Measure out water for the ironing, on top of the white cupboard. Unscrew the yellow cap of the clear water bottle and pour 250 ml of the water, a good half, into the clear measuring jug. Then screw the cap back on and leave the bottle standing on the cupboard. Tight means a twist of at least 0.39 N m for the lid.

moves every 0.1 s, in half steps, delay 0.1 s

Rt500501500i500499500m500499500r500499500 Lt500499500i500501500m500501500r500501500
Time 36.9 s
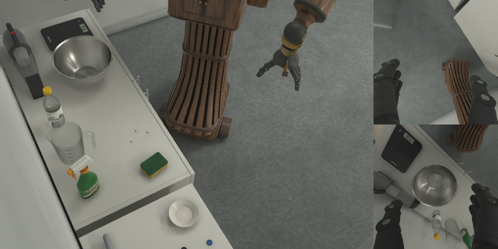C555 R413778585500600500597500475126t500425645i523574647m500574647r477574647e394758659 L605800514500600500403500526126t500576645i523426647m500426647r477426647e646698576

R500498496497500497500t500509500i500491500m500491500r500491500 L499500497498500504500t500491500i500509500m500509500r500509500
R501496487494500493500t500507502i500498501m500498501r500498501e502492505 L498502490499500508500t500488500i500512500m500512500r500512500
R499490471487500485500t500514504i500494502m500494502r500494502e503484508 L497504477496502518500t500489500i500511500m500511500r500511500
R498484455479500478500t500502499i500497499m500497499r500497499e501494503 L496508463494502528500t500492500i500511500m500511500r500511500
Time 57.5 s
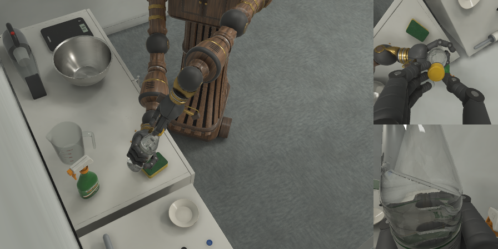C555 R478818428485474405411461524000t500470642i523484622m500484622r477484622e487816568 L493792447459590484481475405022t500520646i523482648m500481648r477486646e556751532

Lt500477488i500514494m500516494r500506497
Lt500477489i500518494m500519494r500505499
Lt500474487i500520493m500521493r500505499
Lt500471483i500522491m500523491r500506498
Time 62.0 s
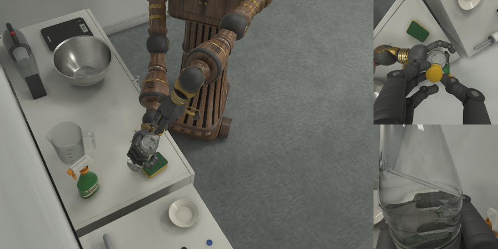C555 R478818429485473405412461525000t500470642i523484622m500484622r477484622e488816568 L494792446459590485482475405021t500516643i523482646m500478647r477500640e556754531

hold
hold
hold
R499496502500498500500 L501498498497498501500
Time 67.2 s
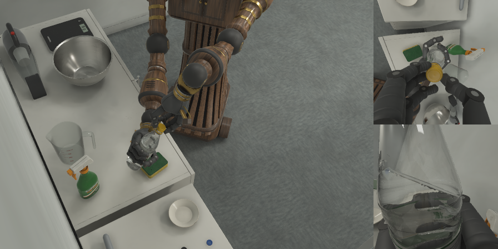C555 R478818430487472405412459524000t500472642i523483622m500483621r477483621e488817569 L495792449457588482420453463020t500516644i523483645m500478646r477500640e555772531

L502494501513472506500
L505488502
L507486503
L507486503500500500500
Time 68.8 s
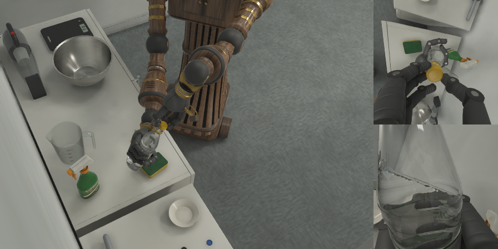C555 R478818430487471405412459525000t500472642i523483621m500483621r477483621e487817569 L496789449457588482430454446021t500517644i523483646m500478647r477495642e556772531

L505490504
R499496502 L508482506
R496492505499502502500 L512476507
R488490508498504504500 L514472508
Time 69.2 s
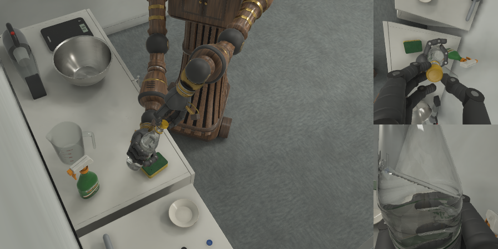C555 R477818430487471405412459525000t500472642i523483621m500483621r477483621e487817569 L497787450457588482430454446021t500517644i523483646m500478647r477495642e556772531

R477488514496508505500 L513474506
R467488520494514508500 L509480504
R454486530491518511500 L501494503499504502500
R445482537490522513500 L495506502498506504500
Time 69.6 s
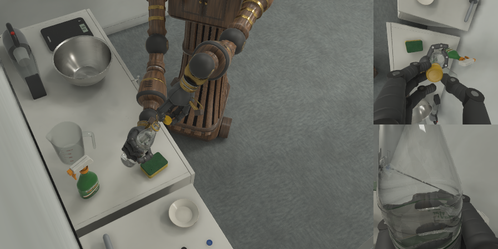C555 R472816433481466408417456533000t500472642i523483621m500483621r477483621e487820571 L500782451456588482430454446021t500517644i523483646m500478647r477495642e557771531

R440476543489528515500 L487518499497510507500
R437472549488532517500 L482526496495514511500
R438468552489534515500 L482530496494516513500
R440466552491534511500 L480530496494518515500
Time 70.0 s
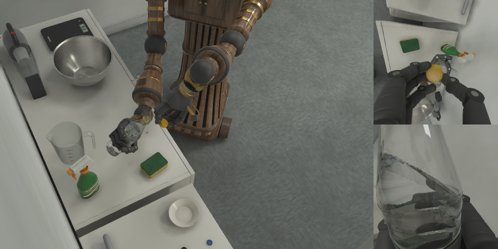C555 R458811443467455417431451553000t500472642i523483621m500483621r477483621e485825576 L496787450450585484428448453021t500517644i523483646m500478647r477495642e558774530

R441466555493536510500 L480532496494518515500
R440468557497536507500 L481534498492516514500
R439476560500538504500 L480534500492516514500
R439486565503538503500 L480534502494516515500
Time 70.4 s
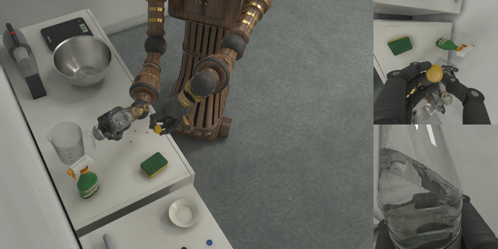C555 R444804455451449429451449571000t500472642i523483621m500483621r477483621e485830581 L492795449439578486429439466021t500517644i523483646m500478647r477495642e559778531

R438498567506538501500 L480534502494516515500
R437508569509536500500 L481536503492516514500
R440516572512536499500 L481536505491514516500
R441522575515536496500 L479538508491514516500
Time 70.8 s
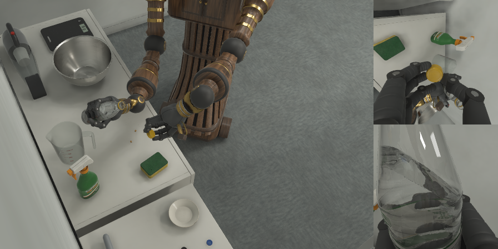C555 R430805470434452443473444578000t500472642i523483621m500483621r477483621e484835587 L487802449430571490432430478021t500517644i523483646m500478647r477495642e560783531

R444526574516536494500 L478538510491514516500
R447528571516534494500 L477538512491514516500
R450530565517534490500 L477540514491514516500
R450530559518532488500 L478544516493514516500
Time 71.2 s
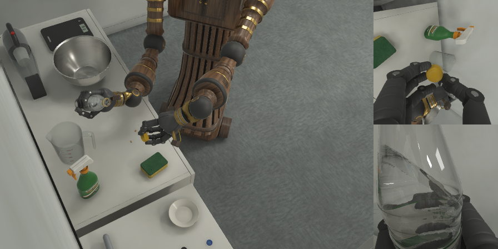C555 R417812486419460456490436576000t500472642i523483621m500483621r477483621e483841595 L482811451421561494439421490021t500517644i523483646m500478647r477495642e561789533

R452532551519530486500 L476544520493514516500
R451536542522528485500 L473548523491512516500
R449538528522526484500 L471548527491510516500
R446540518523526482500 L470550528494510515500
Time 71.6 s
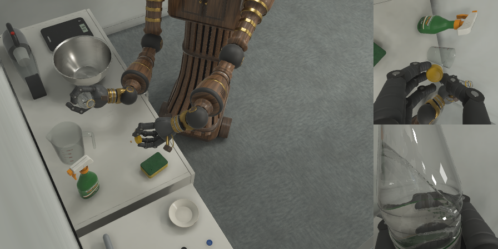C555 R406820496408474470500425566000t500472642i523483621m500483621r477483621e480842598 L476821456414551499449414500021t500517644i523483646m500478647r477495642e560794535

R447540512524522480500 L470548528496508514500
R447538505524520480500 L472546529497506512500
R455530504521516481500 L476542531498506510500
R463522504516512483500 L477536527499504508500
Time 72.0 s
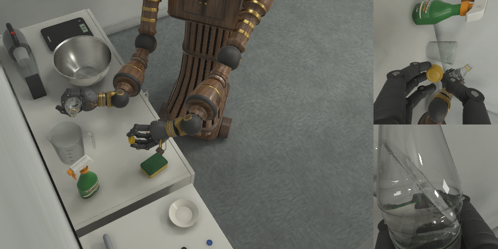C555 R394830498402490482499415552000t500472642i523483621m500483621r477483621e473839593 L469832462410543502457410506021t500517644i523483646m500478647r477495642e559800538

R475516502512508488500 L485524520
R487506501 L493514512
R496502500502502496500 L497504507
hold
